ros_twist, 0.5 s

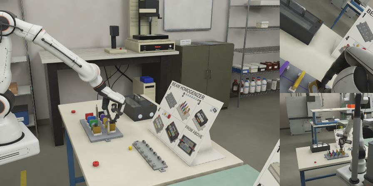R 552 -171 87, -6 5 -100, 95 -29 -7, 0, tips 20 50 176, 24 80 178, 9 64 89, -14 61 79, -31 60 72. Camera -135 -1315 625, 58 76 -29, 80 -60 0

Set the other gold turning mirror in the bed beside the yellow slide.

twist: {linear: {x: -0.004, y: 0.009, z: -0.003}, angular: {x: -0.09, y: -0.04, z: 0.02}}
gripper: {position: 0.000}
thumb: {thumb_x: 0.000, thumb_y: 0.000, thumb_z: 0.000}
index: {index_x: 0.000, index_y: 0.000, index_z: 0.000}
middle: {middle_x: 0.000, middle_y: 0.000, middle_z: 0.000}
ring: {ring_x: 0.000, ring_y: 0.000, ring_z: 0.000}
little: {little_x: 0.000, little_y: 0.000, little_z: 0.000}
